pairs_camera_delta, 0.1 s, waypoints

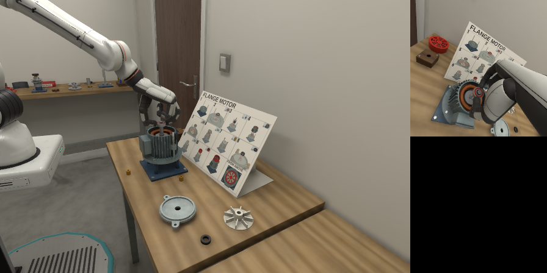R -163 -38 882, -1 91 42, 94 -13 31, 16, tips 25 40 155, 25 91 156, 9 64 89, -14 61 80, -31 59 72. Base. Camera 512, 3 -91 -41

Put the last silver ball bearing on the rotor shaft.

position x=+0 y=+2 z=+0 rotation rx=-0.5 ry=+0.2 rz=-0.3 grip=-16 thumb thumb_x=+0 thumb_y=+4 thumb_z=-1 index index_x=+0 index_y=-3 index_z=-1 middle middle_x=+0 middle_y=+0 middle_z=+0 ring ring_x=+0 ring_y=+0 ring_z=+0 little little_x=+1 little_y=+0 little_z=+1 | base forward=+0 left=+0 turn_left=+0.0
